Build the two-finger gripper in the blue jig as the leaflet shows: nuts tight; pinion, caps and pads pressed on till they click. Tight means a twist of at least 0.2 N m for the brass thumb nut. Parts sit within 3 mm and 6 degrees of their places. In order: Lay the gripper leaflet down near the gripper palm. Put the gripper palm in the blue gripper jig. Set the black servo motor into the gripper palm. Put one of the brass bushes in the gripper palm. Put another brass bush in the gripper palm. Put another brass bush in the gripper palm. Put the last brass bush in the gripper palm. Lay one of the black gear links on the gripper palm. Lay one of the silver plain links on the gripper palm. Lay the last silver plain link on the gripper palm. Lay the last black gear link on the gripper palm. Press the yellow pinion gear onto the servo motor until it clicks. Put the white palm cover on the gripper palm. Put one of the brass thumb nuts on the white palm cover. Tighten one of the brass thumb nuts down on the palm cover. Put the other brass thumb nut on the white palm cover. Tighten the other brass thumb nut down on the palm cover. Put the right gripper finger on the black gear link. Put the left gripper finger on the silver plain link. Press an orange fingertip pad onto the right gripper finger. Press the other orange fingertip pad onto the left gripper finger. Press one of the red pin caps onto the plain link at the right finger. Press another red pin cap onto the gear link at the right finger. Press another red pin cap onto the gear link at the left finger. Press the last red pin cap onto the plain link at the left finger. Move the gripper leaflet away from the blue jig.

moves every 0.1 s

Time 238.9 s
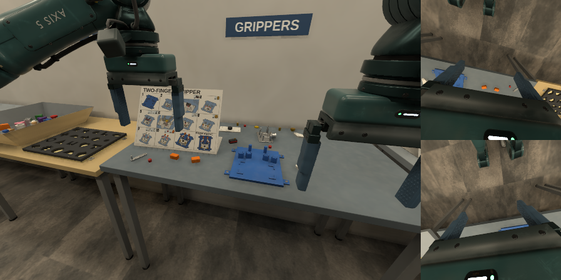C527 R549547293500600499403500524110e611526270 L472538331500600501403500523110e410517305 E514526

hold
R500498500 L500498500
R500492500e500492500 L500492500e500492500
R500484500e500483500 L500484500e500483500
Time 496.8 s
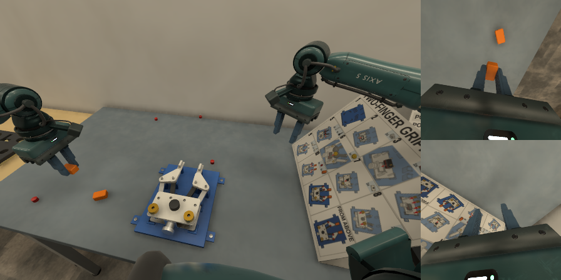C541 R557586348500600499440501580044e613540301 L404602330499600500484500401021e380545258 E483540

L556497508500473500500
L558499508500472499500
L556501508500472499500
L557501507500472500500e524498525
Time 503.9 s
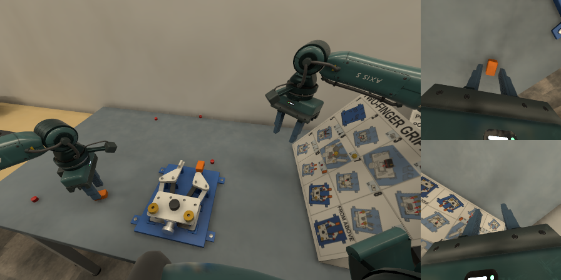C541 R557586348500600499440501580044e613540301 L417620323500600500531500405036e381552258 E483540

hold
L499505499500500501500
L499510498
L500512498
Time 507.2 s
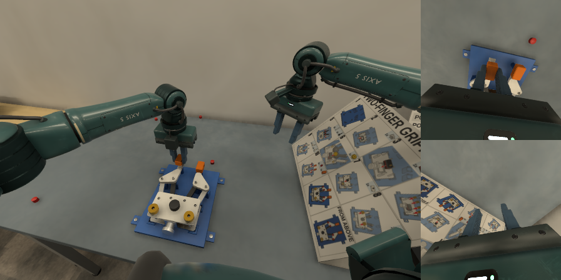C541 R557586348500600499440501580044e613540301 L477609345500600500598500479021e426549291 E483540

L500500500
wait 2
L500501501
L500503501501499499500
L500504501
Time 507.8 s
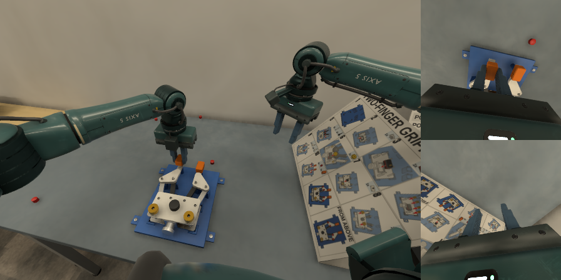C541 R557586348500600499440501580044e613540301 L477610346500600501598500480021e426549291 E483540

L499505500
L500504500
L500503501
L500502501
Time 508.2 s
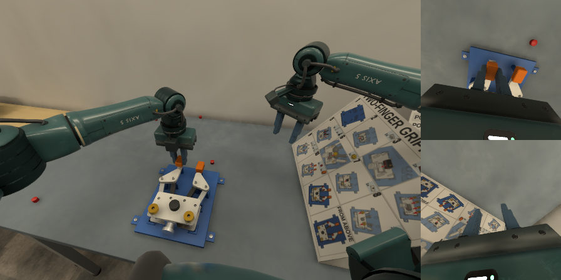C541 R557586348500600499440501580044e613540301 L477611346501600500598500480021e425550291 E483540

L500502500
L500502499
hold
L500502499
L501502500
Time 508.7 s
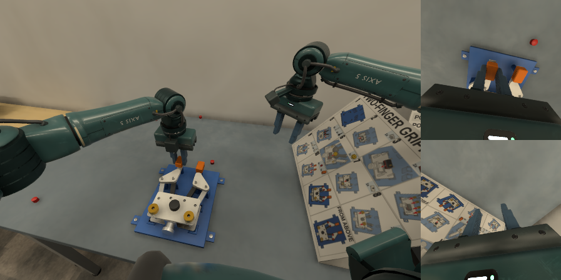C541 R557586348500600499440501580044e613540301 L477612346501600501598500480021e425550291 E483540

hold
L501501501
L500503500
L499504500
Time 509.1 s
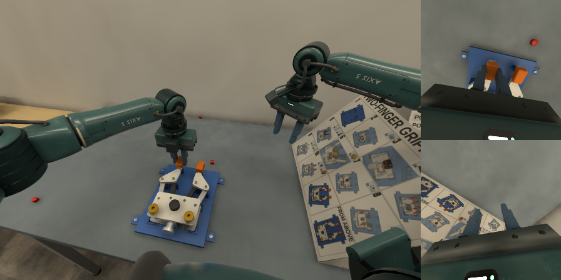C541 R557586348500600499440501580044e613540301 L477612346500600500598500480021e426550291 E483540

L499505500
L500504500
L500504500
L500503500
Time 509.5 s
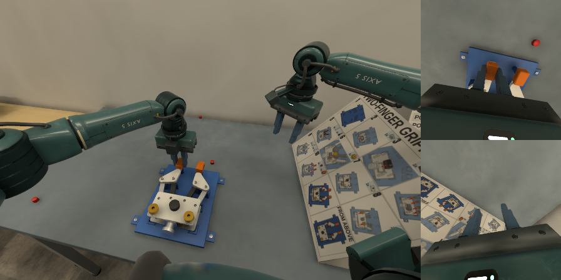C541 R557586348500600499440501580044e613540301 L477614346501600501598500480021e426551291 E483540

L500504500
L500504500
L500504501
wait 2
E509500
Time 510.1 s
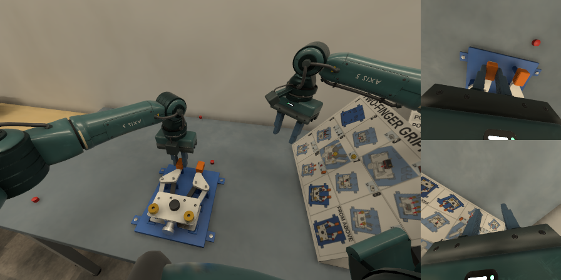C541 R557586348500600499440501580044e613540301 L477614346500600500598500480021e426551291 E483540

E532500
E564500
E592500
E603500
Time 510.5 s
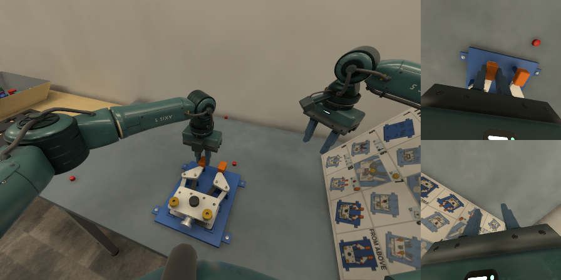C541 R581586334500600499458501591044e626540276 L502614348500600500592500460021e441551306 E495540

E593500
E563500
hold
hold
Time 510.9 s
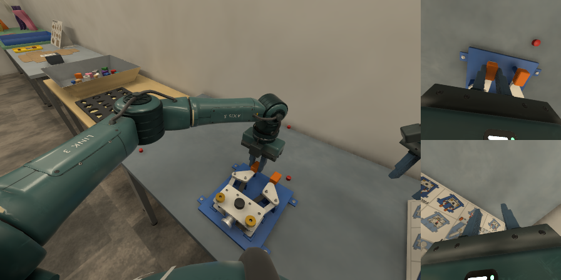C541 R611586303499600499489501599044e635540234 L541614342500600500574500433021e469551321 E514540

hold
hold
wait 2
L500500500500500500500
hold
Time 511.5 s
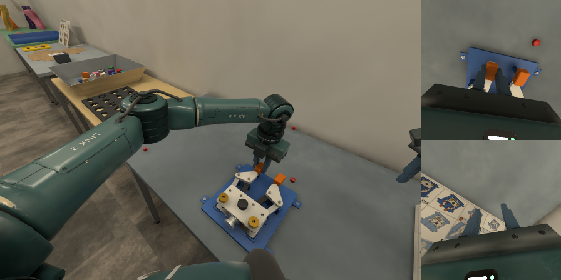C541 R612586302499600499491501600044e635540232 L542614341500600500573500432021e470551321 E515540

hold
hold
R500500499 L500501501500500500514
R498497493 L500501501500500500505
R496493485 L500499500
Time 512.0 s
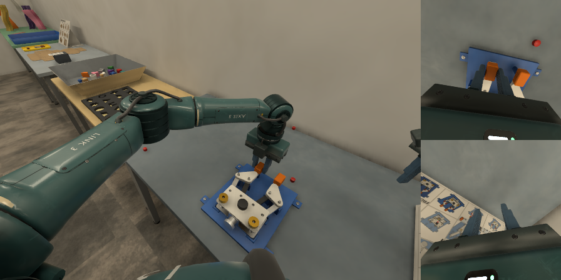C541 R611586301499600499491501600044e635540231 L542614341500600500573500432026e470551321 E515540

R493487475 L500491500
R491485470 L497483501500500500503
R493487474 L485477505500501500500
R495491482 L470476510
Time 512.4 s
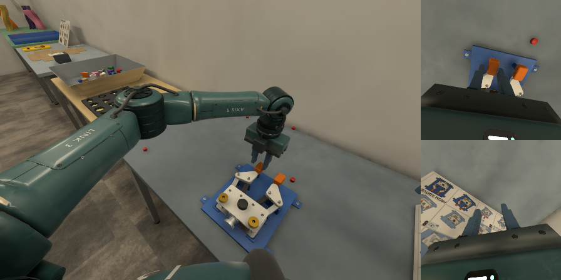C541 R608581290500600499491501600044e636540222 L540608342500600500573500431029e467548322 E515540

R497495491 L455483516500501500500
L446493518500502500500
L442498519500502500500
L443500518500502500500
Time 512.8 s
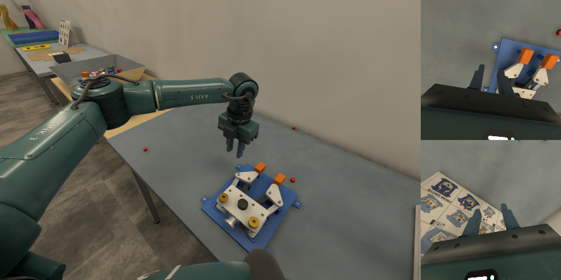C541 R608579287499600499491501600044e636540221 L518604349501600501571500430029e447546325 E515540

L442500519500502501500
L443500519499502501500
L442500520499502500500
L441501519500502500500
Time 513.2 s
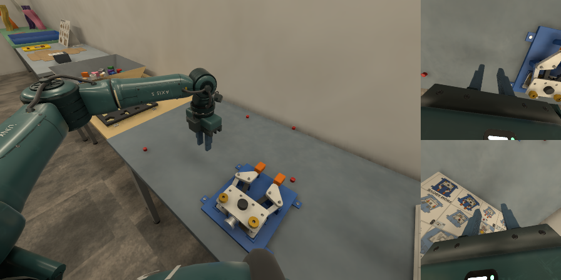C541 R608579287499600499491501600044e636540221 L493604358500600500569500428029e427546322 E515540

L442500519
L443500519500502501500
L443500519
L443500519500502500500
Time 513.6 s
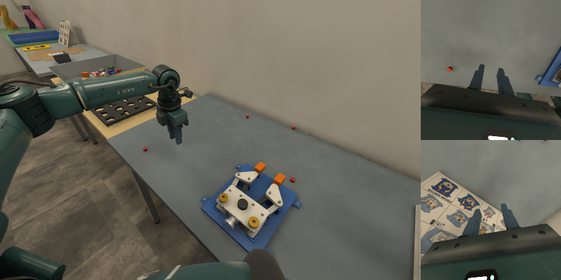C541 R608579287499600499491501600044e636540221 L468604366500600500567500426029e412546316 E515540

L442500520500502500500
L442502519500502500500e480497489
L446508517
L453515516501501501500
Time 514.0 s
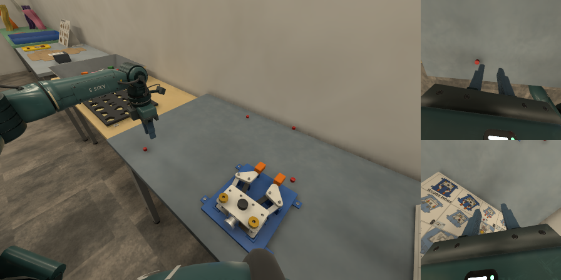C541 R608579287499600499491501600044e636540221 L444605374500600500565500424029e403546311 E515540

L469529511500501501500
L485539505500501500500
L496536501
L499525500
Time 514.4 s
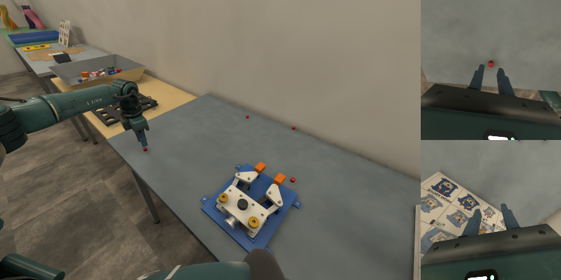C541 R608579287499600499491501600044e636540221 L435619376500600500564500423029e402551310 E515540

L501512500
hold
hold
L500500500
L500501500
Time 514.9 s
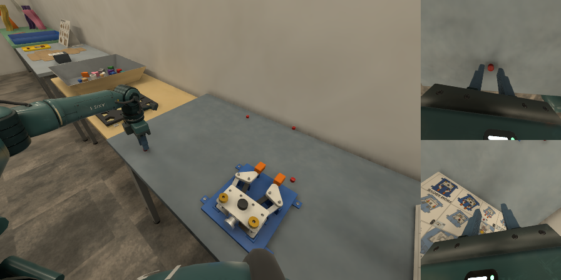C541 R608579287499600499491501600044e636540221 L435622376499600500564501423029e403552310 E515540

L500508500
L500514499
L499512499
L499505500500500500477
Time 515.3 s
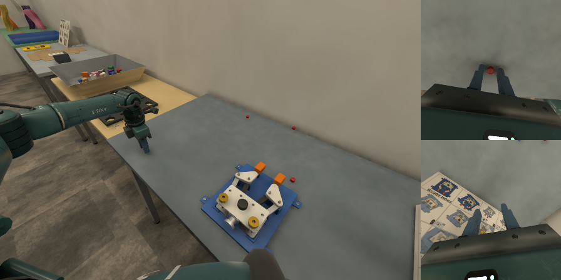C541 R608579287499600499491501600044e636540221 L435626376499600500564501423029e403554310 E515540

L500501500
hold
hold
hold
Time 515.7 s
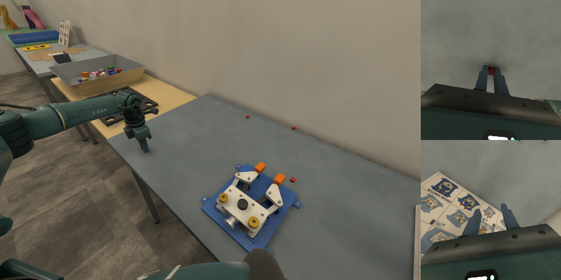C541 R608579287499600499491501600044e636540221 L435626376499600500564501423014e403554310 E515540

hold
L500498500
L500489500
L500477500
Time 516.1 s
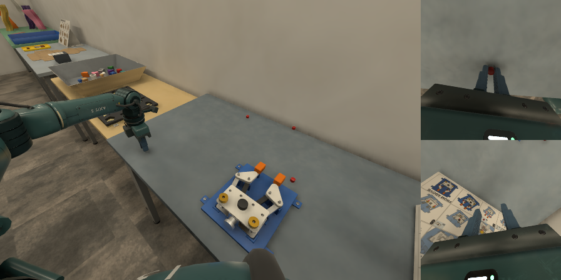C541 R608579287499600499491501600044e636540221 L435623376499600501564501423014e403553310 E515540

L500462500
L503452499
L515455492500499500500
L529467483
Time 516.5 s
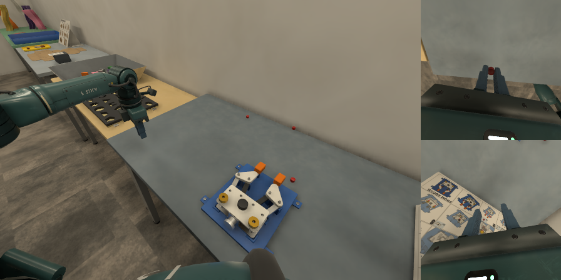C541 R608579287499600499491501600044e636540221 L439605374500600501565501424014e401547309 E515540

L542482476499499501500e503491503
L550493471499498500500e508495506
L554499469e512498508
L555500468500499500500e516500510
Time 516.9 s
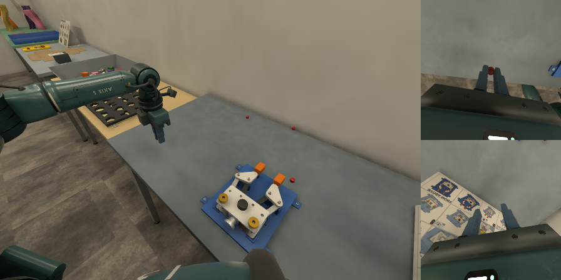C541 R608580287499600499491501600044e636540221 L458602363499600501566501425014e404545311 E515540

L555500468500498500500e521499513
L555500468
L554500469499498499500
L555500468
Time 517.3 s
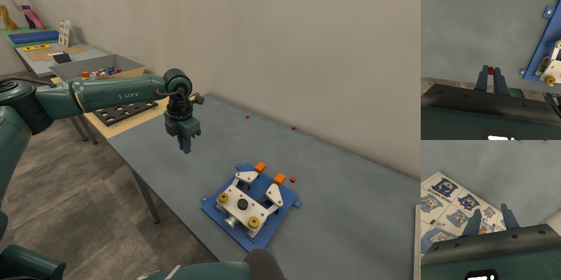C541 R608579287499600499491501600044e636540221 L484602348500600501569500427014e414544317 E515540

L556500468500499500500
L556500468500498500500
L555500469
L554500469500498499500
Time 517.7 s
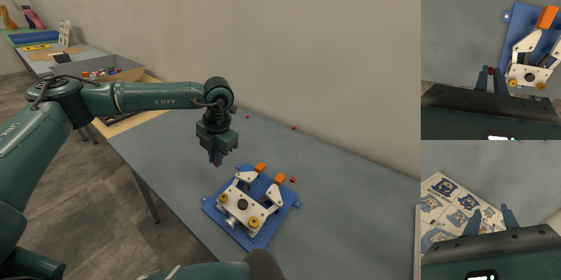C541 R608579287499600499491501600044e636540221 L508601335500600500570500429014e432545323 E515540

L555500468e549497506
L555500468500499500500
L555500469500498500500
L554501469
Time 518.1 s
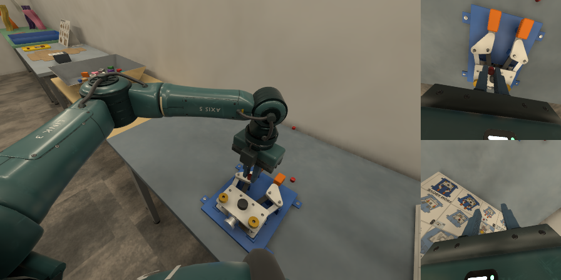C541 R608579287499600499491501600044e636540221 L532602321500600500572500431014e454544324 E515540

L552506470500499499500
L546512473500499499500
L531518482
L515519492
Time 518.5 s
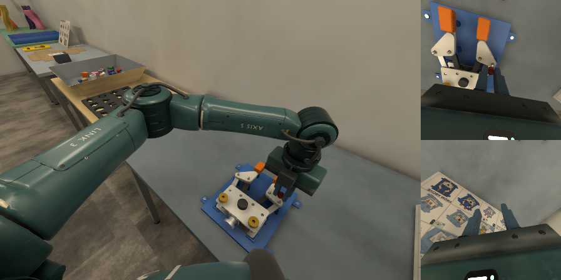C541 R608579287499600499491501600044e636540221 L548607311500600500573500431014e473547320 E515540

L504512498
hold
L500500500
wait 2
L499501501
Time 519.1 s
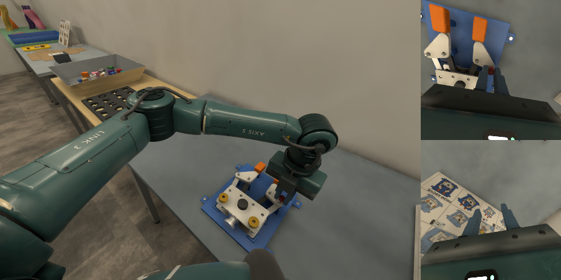C541 R608579287499600499491501600044e636540221 L549609311501600500573499431014e475549320 E515540

L499503501500499501500
L499504501
L500504500500500500500
L500504500
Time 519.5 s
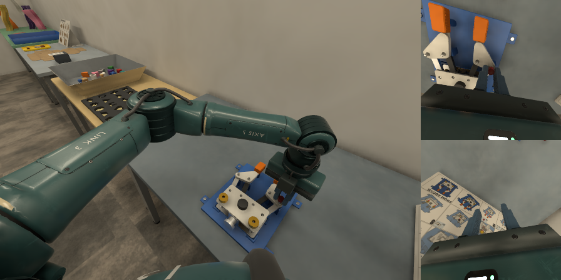C541 R608579287499600499491501600044e636540221 L549610311500600500573500432014e475549320 E515540

L500505500
L500505500
L500505500
L500505501
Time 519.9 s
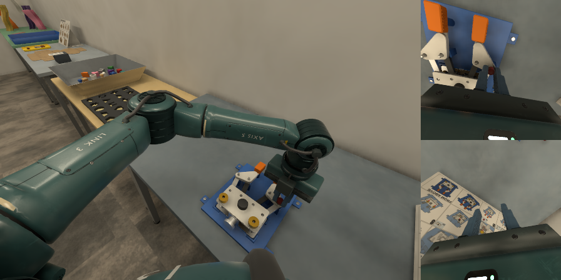C541 R608579287499600499491501600044e636540221 L549612311500600500573500432014e475550320 E515540

L500504500
L500505501
L500505501
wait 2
L500503501
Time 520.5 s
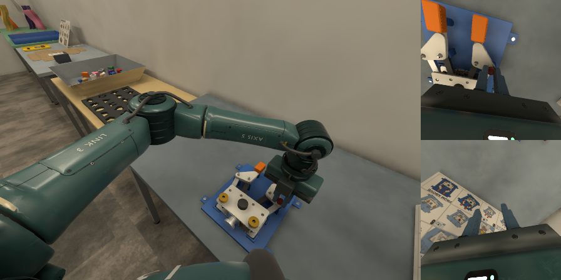C541 R608579287499600499491501600044e636540221 L549613311500600500573500432014e475551320 E515540

L500501501500499500514
L500501501500499500505
hold
hold
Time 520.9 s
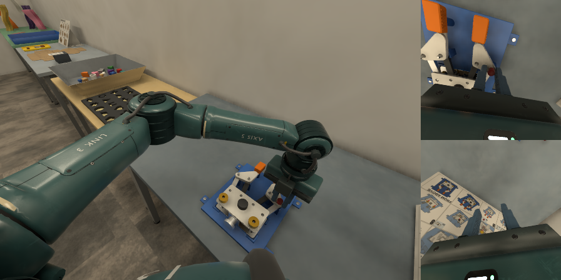C541 R608579287499600499491501600044e636540221 L549613311500600500574500432019e475551320 E515540

L500498500
L500493500
L500486500
L500477500
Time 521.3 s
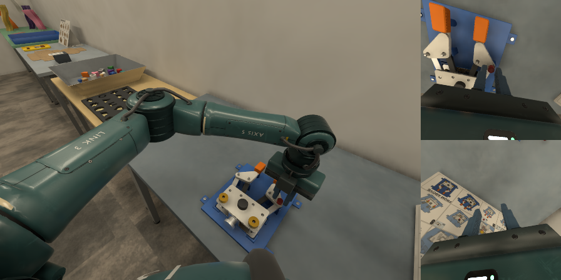C541 R608579287499600499491501600044e636540221 L549609311501600500574500432019e474549320 E515540

L500471500
L500474500
L500483500
L500492500
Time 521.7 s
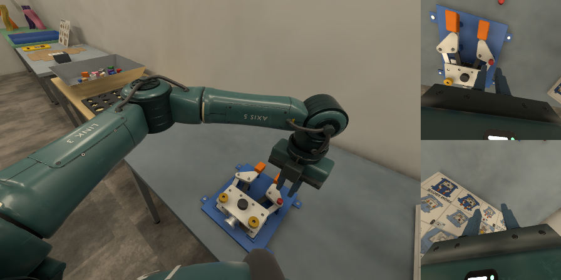C541 R608579287499600499491501600044e636540221 L549599311501600500574500432019e474544320 E515540

hold
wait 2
B500502496
B499505489
B498509481
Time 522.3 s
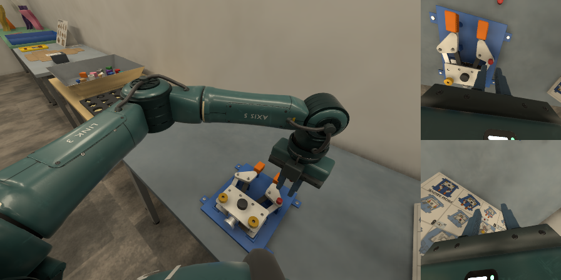C541 R608579287499600499491501600044e636540221 L549599311500600500574500432019e474543320 E515540

B498512473
B498516464
B498519457
B497522451
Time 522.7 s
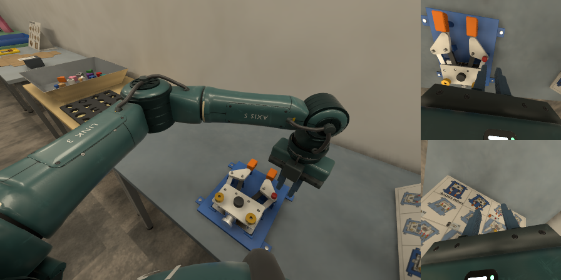C541 R608579287499600499491501600044e636540221 L549599311500600500574500432019e474544320 E515540

B497525445
B497528438
B497531433
B496532429
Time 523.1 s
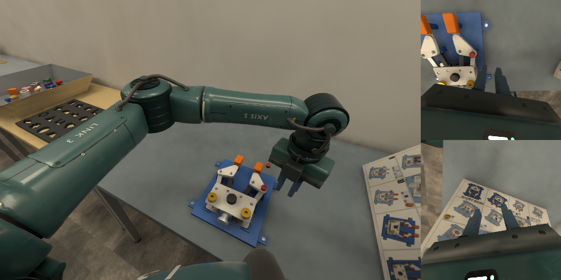C541 R608579287499600499491501600044e634540217 L549599311500600500574500432019e475544321 E515540

B496534425
B496535421
B497536419
L500500500 B497538417
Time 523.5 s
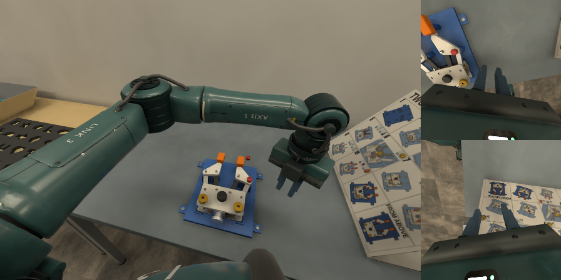C541 R608579287499600499491501600044e636540221 L549599311500600500574500432019e474544320 E515540

R500500500 B496538416
B496538416
B496538416
B496538417
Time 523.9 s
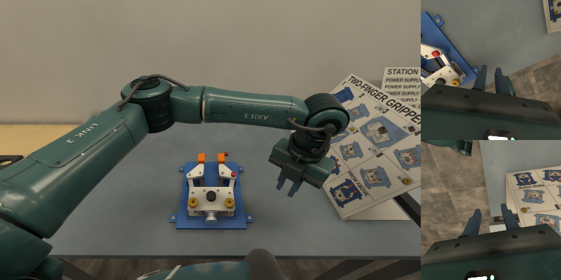C541 R608579287499600499491501600044e636540221 L549599311500600500574500432019e474544320 E515540

B497536420
B497534424
B497533428
B496531432
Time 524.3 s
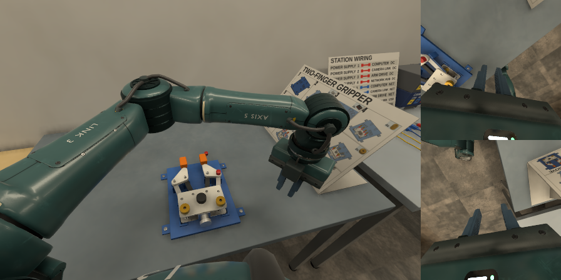C541 R608579287499600499491501600044e636540221 L549599311500600500574500432019e474544320 E515540

B496529436
B497525443
B498522450
B498519457
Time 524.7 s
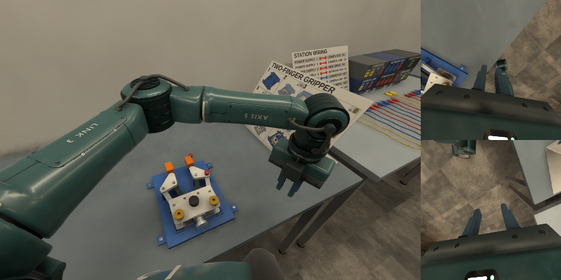C541 R608579287499600499491501600044e636540221 L549599311500600500574500432019e474544320 E515540

B497517463
B497514470
B498510478
B499506487
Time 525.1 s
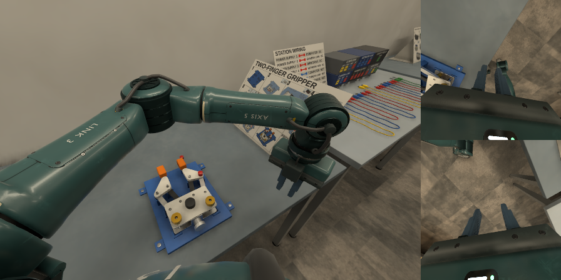C541 R608579287499600499491501600044e636540221 L549599311500600500574500432019e474544320 E515540

B500502495
hold
hold
hold
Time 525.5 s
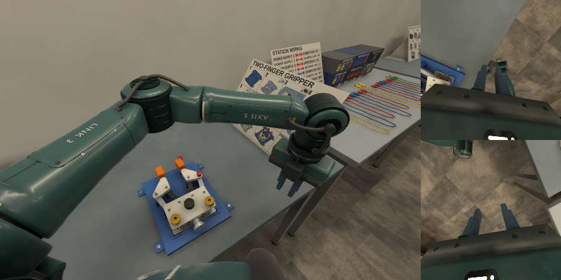C541 R608579287499600499491501600044e636540221 L549599311500600500574500432019e474544320 E515540

hold
L492500505
L482501512500500500510
L469501522500499500500
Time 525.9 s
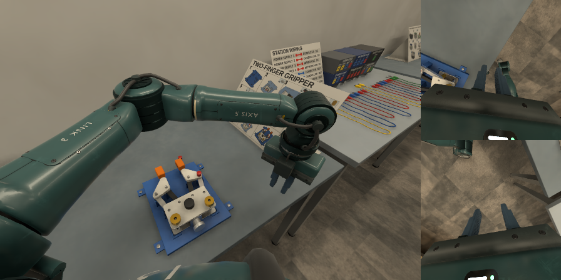C541 R608579287499600499491501600044e636540221 L544600315500600500574500432023e470544321 E515540

L460502529
L454502532500499500500
L451502534500498500500
L452502534
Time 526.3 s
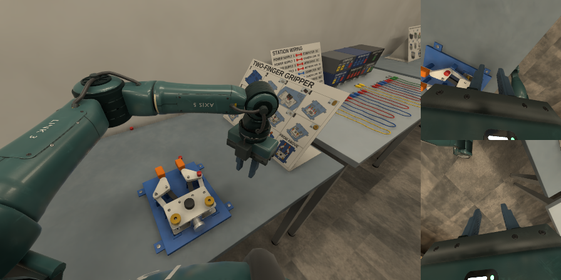C541 R608579287499600499491501600044e636540221 L524600329501600500575500434029e451544325 E515540

L452502534
L451502534500499501500
L451502534500498500500
L452502533500498500500
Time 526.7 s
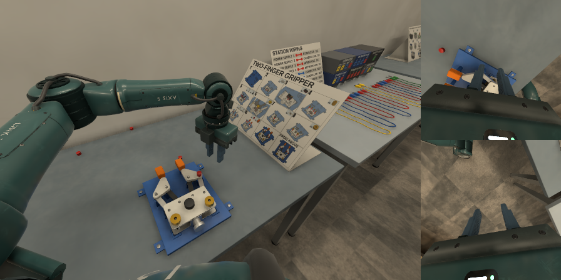C541 R608579287499600499491501600044e636540221 L503601343501600500576500436029e432545323 E515540

L451501534
L451502534500499501500
L452504534500498500500
L455510531
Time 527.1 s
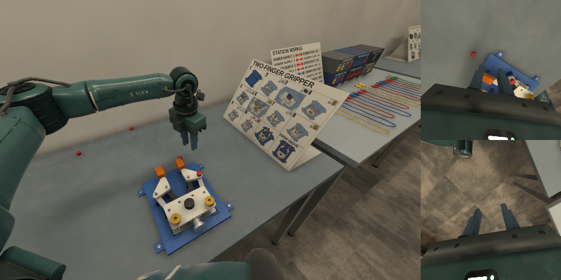C541 R608579287499600499491501600044e636540221 L482603358500600500578500437029e419546319 E515540

L460518528
L474530518
L488539509500499501500e498512498
L497534502
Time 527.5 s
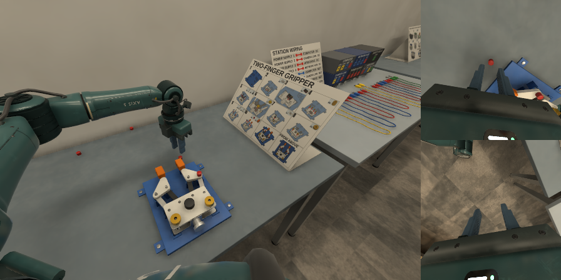C541 R608579287499600499491501600044e636540221 L472616364500600500578500438029e415550317 E515540

L500524500
L500513500
L501504500
hold
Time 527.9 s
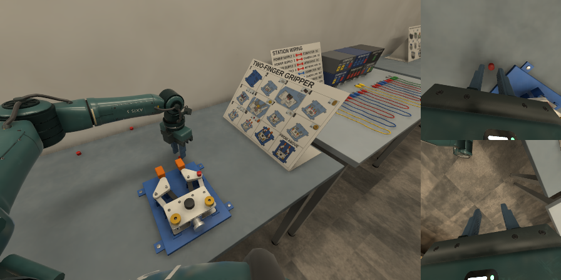C541 R608579287499600499491501600044e636540221 L473621364500600500578500438029e415553317 E515540

hold
L500504500501502500500
L500509499501504500500
L500512499
